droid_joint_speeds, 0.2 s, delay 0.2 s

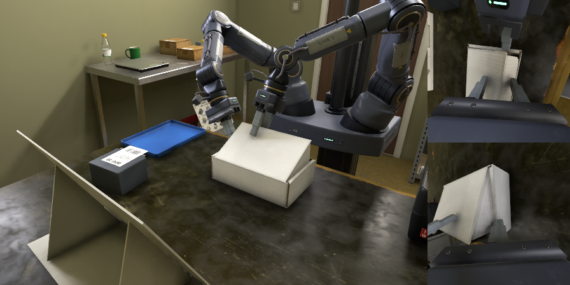R joints 33 46 46 94 -26 44 17, 536 -121 83, 16 55 -82, 3 -83 -55, 0. L joints -15 44 25 91 -54 49 -22, 526 -34 126, 35 -12 -93, -94 -8 -35, 52. Torso joints 539. Base. Camera 1314 443 515, -70 -58 -42, -63 77 -1

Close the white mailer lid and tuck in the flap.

[0.01, -0.01, 0.00, 0.01, 0.00, 0.00, 0.00, 1.00, 0.19, 0.16, 0.23, -0.27, 0.51, 0.45, -0.48, 0.27, 0.000, 0.000, 0.000, 0.00]
